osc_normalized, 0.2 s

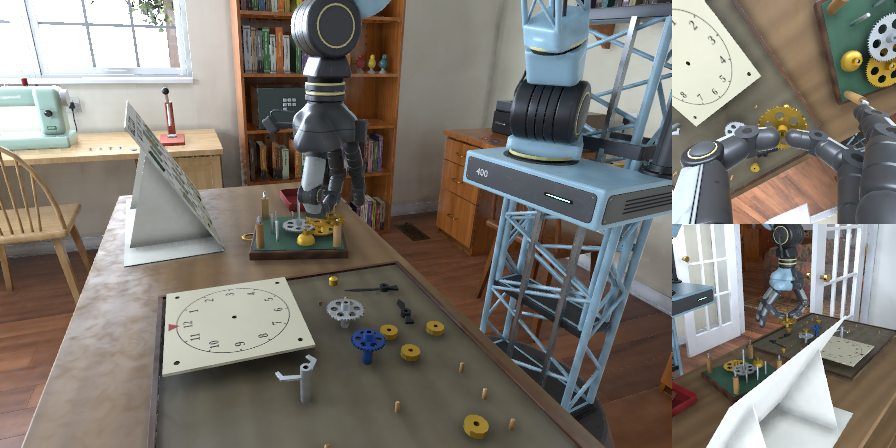R 628 63 147, -1 0 -100, -72 -69 1, 5, tips 0 -17 158, 30 95 176, 0 12 160, -30 94 176. Base. Camera 912 663 396, -42 -83 -38, -89 45 2

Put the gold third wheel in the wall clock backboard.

[-0.043, -0.296, 0.000, -0.001, 0.000, 0.024, 1.00, 0.000, 0.000, 0.000, 0.000, 0.000, 0.000, 0.000, 0.000, 0.000, 0.000, 0.000, 0.000, 0.000, 0.000, 0.000]
